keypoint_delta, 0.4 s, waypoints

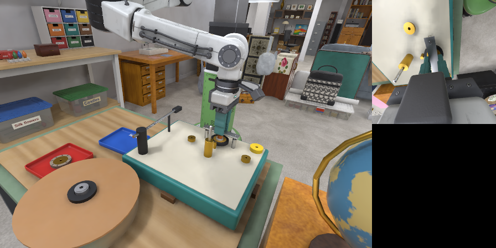R 118 287 512, 0 100 0, 54 0 84, 21. Base. Camera 1208, 2 47 88, 100 -4 0

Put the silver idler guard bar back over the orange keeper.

R500507500511500517489500482
